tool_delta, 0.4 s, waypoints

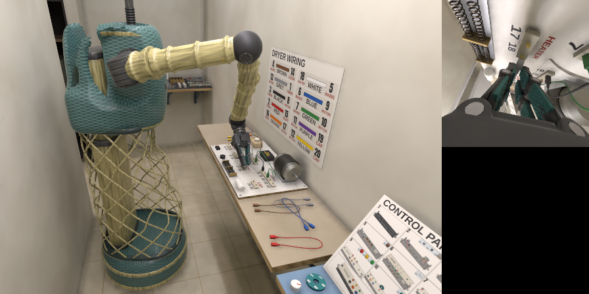R 145 675 1197, 19 70 -69, 97 0 26, 11. Base. Camera 1589, 2 45 90, 100 -3 0

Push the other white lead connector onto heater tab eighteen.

R507500490499501499498 B500500500
